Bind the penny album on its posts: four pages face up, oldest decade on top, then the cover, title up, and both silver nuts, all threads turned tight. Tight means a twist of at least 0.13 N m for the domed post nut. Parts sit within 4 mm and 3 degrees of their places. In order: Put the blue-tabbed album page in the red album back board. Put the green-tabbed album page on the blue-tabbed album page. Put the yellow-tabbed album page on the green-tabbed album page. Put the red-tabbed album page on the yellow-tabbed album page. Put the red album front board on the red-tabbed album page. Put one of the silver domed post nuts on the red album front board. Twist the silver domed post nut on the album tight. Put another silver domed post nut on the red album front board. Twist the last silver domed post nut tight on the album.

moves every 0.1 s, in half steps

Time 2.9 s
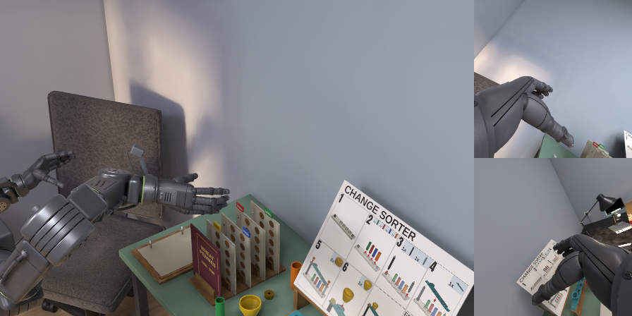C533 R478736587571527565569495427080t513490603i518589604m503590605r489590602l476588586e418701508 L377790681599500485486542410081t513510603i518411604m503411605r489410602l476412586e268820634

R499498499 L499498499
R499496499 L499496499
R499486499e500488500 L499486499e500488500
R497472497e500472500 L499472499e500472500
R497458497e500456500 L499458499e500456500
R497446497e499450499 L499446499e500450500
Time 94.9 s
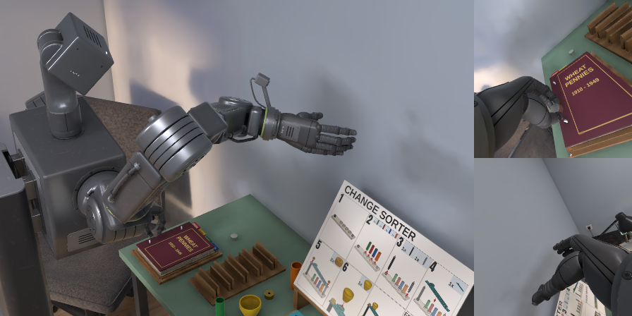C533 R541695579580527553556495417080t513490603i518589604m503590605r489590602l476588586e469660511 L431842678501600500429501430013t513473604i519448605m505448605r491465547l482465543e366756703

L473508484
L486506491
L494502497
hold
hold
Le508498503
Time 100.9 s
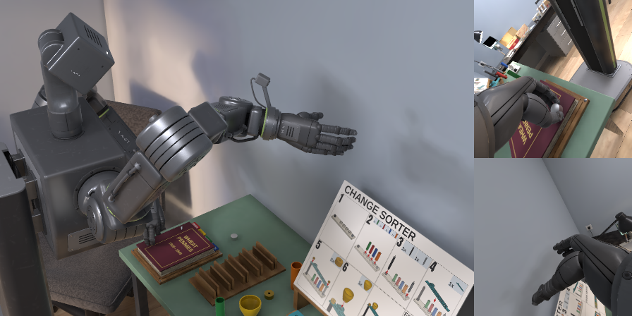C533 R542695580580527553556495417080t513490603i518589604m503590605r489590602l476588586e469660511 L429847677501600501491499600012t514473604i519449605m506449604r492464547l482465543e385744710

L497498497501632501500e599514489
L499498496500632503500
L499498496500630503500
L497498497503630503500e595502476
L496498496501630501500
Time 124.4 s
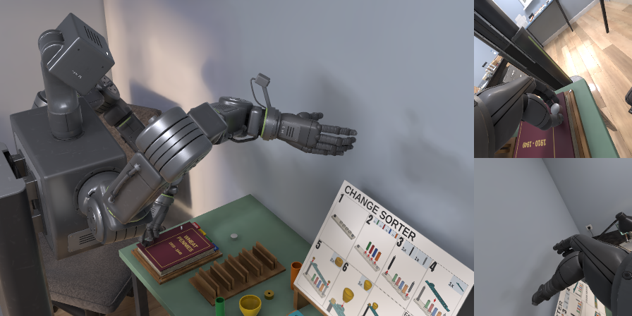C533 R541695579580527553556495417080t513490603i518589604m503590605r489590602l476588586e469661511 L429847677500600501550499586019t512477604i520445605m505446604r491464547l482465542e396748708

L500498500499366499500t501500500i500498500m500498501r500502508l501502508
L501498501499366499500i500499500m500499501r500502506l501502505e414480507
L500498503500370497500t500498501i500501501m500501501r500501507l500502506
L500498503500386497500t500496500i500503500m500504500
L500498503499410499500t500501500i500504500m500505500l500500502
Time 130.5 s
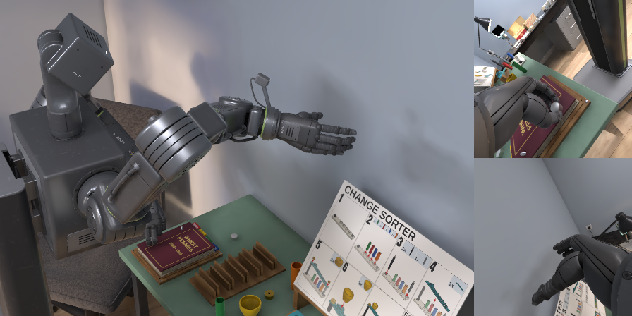C533 R541695580580527553556495417080t513490603i518589604m503590605r489590602l476588586e469661511 L429847677500600501470499595012t513471603i520446604m505447603r492466553l482467548e380746710

L499498499500540500500t502481492r500500498
L497498497500542500500t501480492i498511497m500509497r500500498l501500498
L497498497500542500500r500500498l500500498
L497498497500542500500
L497498497501544501500t500477490i498513496m500509496r500500498l500500498
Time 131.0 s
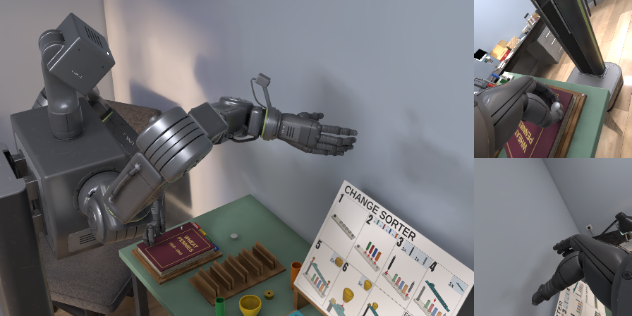C533 R542695579580527553556495417080t513490603i518589604m503590605r489590602l476588586e469661511 L430847677500600500501500600011t515471603i520446605m505448604r492466550l482467545e385747709

L496498499503544500500r500499498l500499498e535500499
L496498499503544500500t499477490
L496498499500542500500
L496498499500542500500
L496498499501542501500r500499499l500499499
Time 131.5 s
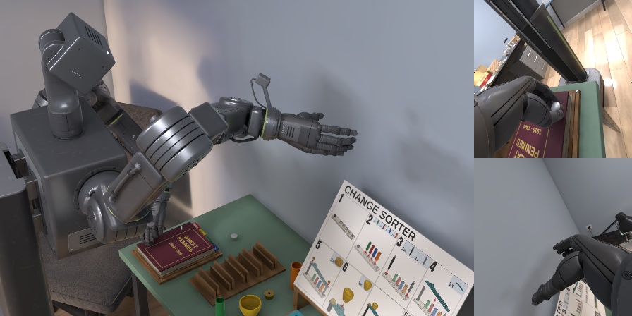C533 R542695579580527553556495417080t513490603i518589604m503590605r489590602l476588586e469660511 L430847677501600500533500595011t515471604i519446605m505449604r492466548l482466543e392748709

L496498499501544501500
L496498499501544501500
L496498499500544500500
L496498499501540499500t498477490r499499500
L497498500501528499500
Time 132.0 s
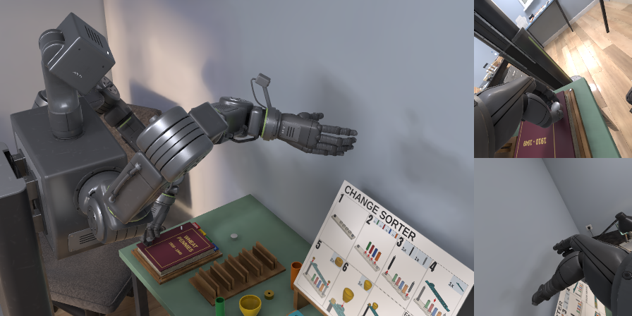C533 R542695579580527553556495417080t513490603i518589604m503590605r489590602l476588586e469660511 L430847677500600500561500579011t515472604i519447605m505449604r492465547l482465542e399749708

hold
hold
hold
L496498501501512501500t497477490
L496498501501524501500
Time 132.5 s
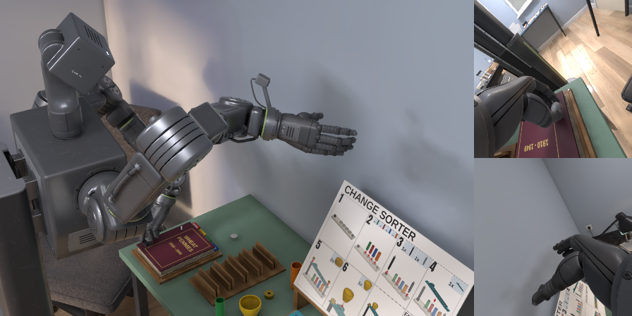C533 R542695579580527553556495417080t513490603i518589604m503590605r489590602l476588586e469660511 L430847677500600500566499575011t515471604i519447605m505449604r491464547l482465542e400749707

L496498501500532500500
L497498500500532500500
L497498500501522499500
hold
hold
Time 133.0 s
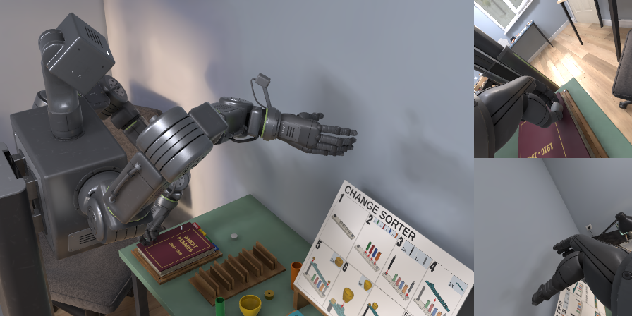C533 R542695579580527553556495417080t513490603i518589604m503590605r489590602l476588586e469660511 L430847677500600500580500560011t513471604i519447605m505448604r491464547l482465542e403749707

hold
L497498500500516500500
L497498500500530500500
L497498500500528500500
hold
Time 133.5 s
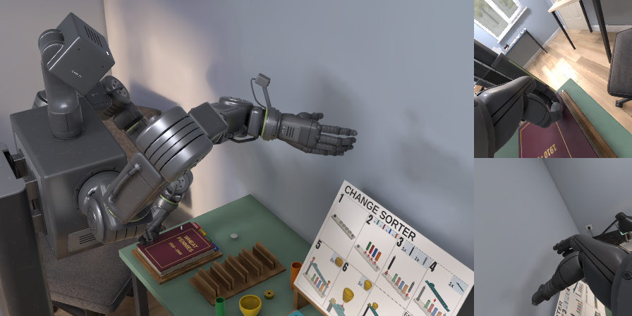C533 R542695579580527553556495417080t513490603i518589604m503590605r489590602l476588586e469660511 L430847677500600500587500550011t513471604i519447605m505448604r491464547l482465542e405750706

hold
hold
L496498501503494500500t498488496i500506498m500505498
L496498501503488500500t499500500i500501500m500501500
L496496501501474499500t500501500i500499500m500499500
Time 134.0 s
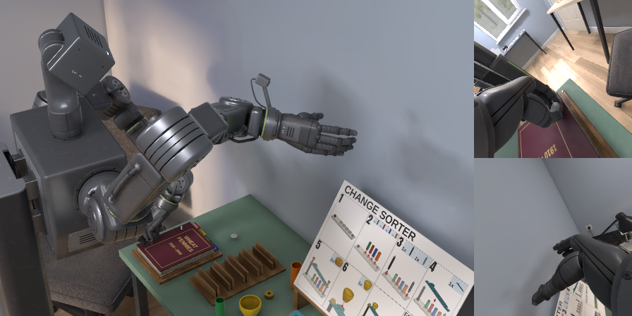C533 R542695579580527553556495417080t513490603i518589604m503590605r489590602l476588586e469660511 L430847677500600501586500551012t513472604i520447605m505448604r491464547l482465542e405750706

L497490500500464500500t500501500i499498500m500498500
L499482499500458500500t500501500i500497500m500497500e473484513
L499474499500456500500t500502500i500497500m500497500e469480514
L499472499499454499500t500507500i500494500m500494500r500502502l500501503e466478514
L499474499499452499500i500496500r500503503e462482513
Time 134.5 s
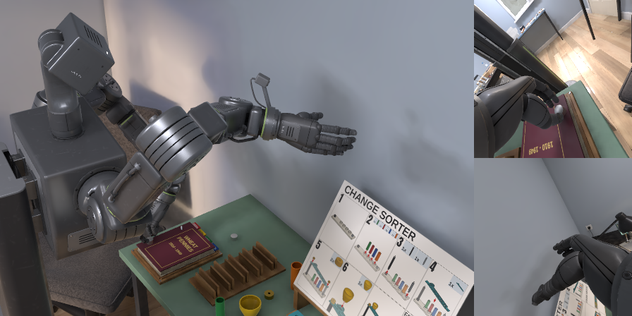C533 R541695579580527553556495417080t513490603i518589604m503590605r489590602l476588586e469660511 L429843677500600501567499574021t513476604i520442605m505443605r491464547l482465543e399747709

L500484500500444500500m501496500r500501505l501502505
L500492500500434500500r500500504l500501502
L499498499500412500500r500500503
L497498500500394497500r500501503l500500501
L497498500500382497500r500500502
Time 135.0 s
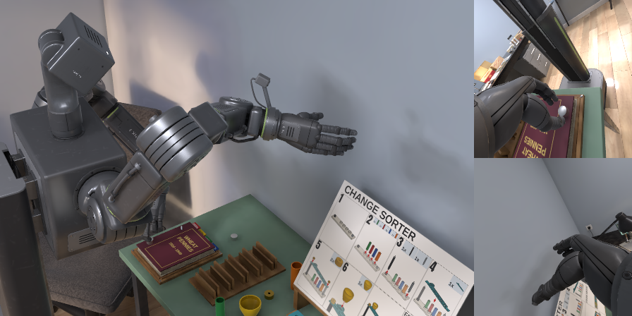C533 R542695579580527553556495417080t513490603i518589604m503590605r489590602l476588586e469660511 L430841677500600501516499599029t512482604i519440605m506439605r491466553l481467547e387744711

L497498500500378497500r500500502
L499498499499378499500l501500501
L499498499499382499500r500500501l500500501
L499500499499404499500l500500501
L499500499500428497500l500500501e494474506
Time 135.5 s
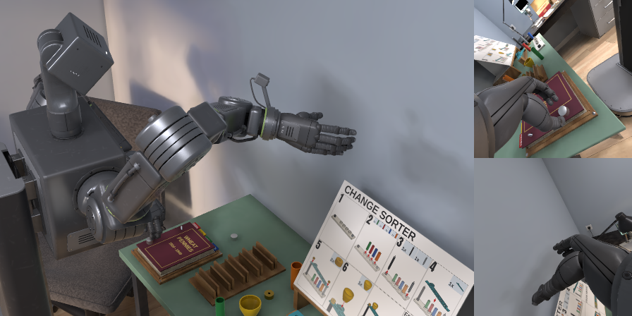C533 R541695579580527553556495417080t513490603i518589604m503590605r489590602l476588586e469660511 L429842678499600501433499574029t512482604i519440605m506439605r491466555l482467548e372740710

L501498493500446497500
L501496496500452497500l501500501
L500496500499454499500e541476510
L499498501500436500500e511494503
L497500500500410500500e482516496
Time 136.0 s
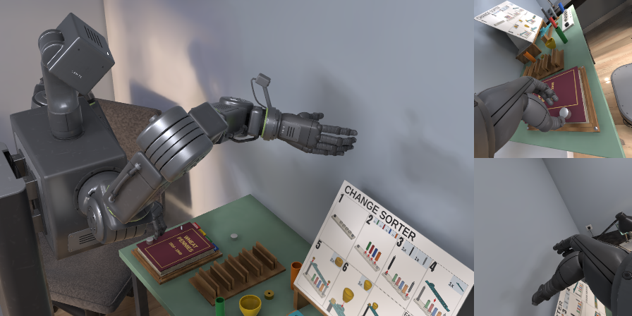C533 R542695579580527553556495417080t513490603i518589604m503590605r489590602l476588586e469660511 L430841677501600500409501541029t512482604i519440605m506439605r491466555l482467550e379734712

L494500500501402501500e469534489
L492502500501410501500e468538487
L499500501501436501500
L508498503501462501500e490522493
L531496506500478500500e506516497
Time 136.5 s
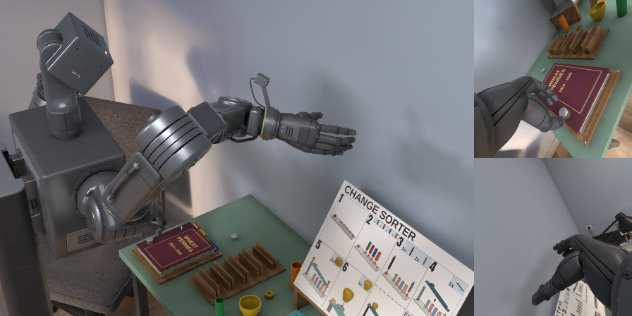C533 R541695579580527553556495417080t513490603i518589604m503590605r489590602l476588586e469660511 L430841678500600500402500482029t512482604i519440605m506439605r491466555l482467550e374741710

L554494512501478499500
L581494516501470499500
L602496520501462499500
L616498523500456500500
L622502523500454500500e600530488
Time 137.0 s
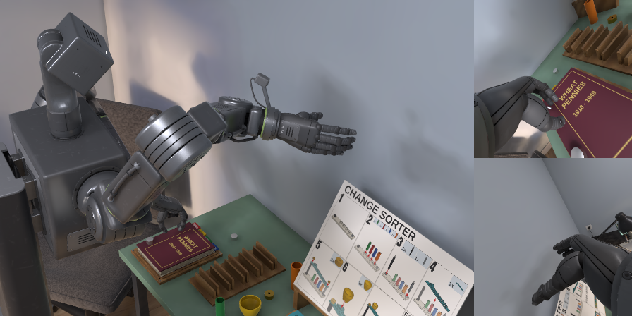C533 R541695579580527553556495417080t513490603i518589604m503590605r489590602l476588586e469660511 L448841682500600501409500459029t512482604i519440605m506439605r491466555l482467550e385746710

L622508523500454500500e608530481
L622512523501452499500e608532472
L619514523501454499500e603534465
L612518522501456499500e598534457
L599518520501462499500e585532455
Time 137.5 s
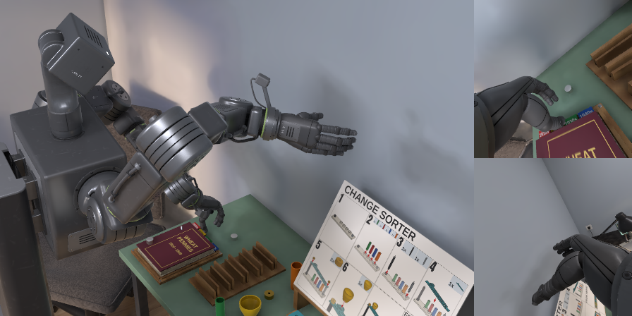C533 R542695579580527553556495417080t513490603i518589604m503590605r489590602l476588586e469660511 L472844687500600500426500432029t512482604i519440605m506439605r491466555l482467550e408753704

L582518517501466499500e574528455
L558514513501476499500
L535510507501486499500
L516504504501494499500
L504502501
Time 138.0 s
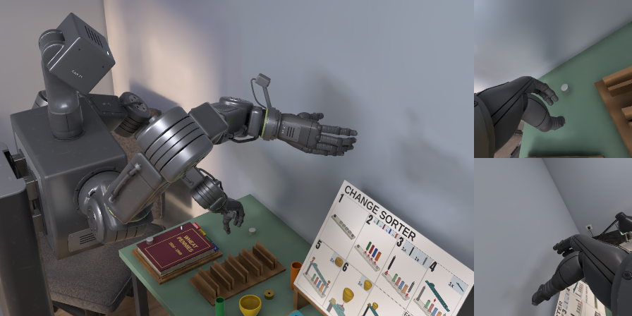C533 R542695579580527553556495417080t513490603i518589604m503590605r489590602l476588586e469660511 L488847690500600500442500419029t512482604i519440605m506439605r491466555l482467550e419757697

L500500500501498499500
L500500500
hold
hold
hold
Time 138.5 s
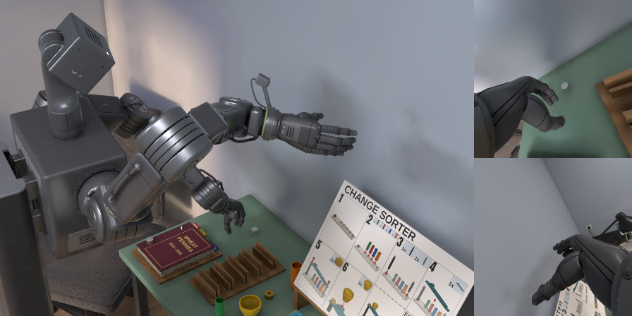C533 R542695579580527553556495417080t513490603i518589604m503590605r489590602l476588586e469660511 L488847690500600501443501418029t512482604i519440605m506439605r491466555l482467550e419758696

L506496503
L516496507
L535496516
L552498524499502501500
L561502527
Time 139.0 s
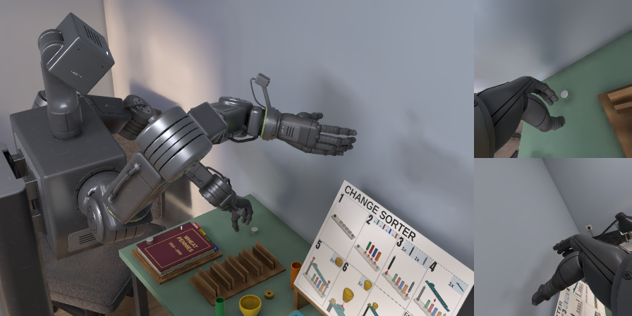C533 R541695579580527553556495417080t513490603i518589604m503590605r489590602l476588586e469660511 L495847693500600500442500418029t512482604i519440605m506439605r491466555l482467550e422758694

L559508529
L544508521499500499500
L527506513e526504477
L511504506
hold
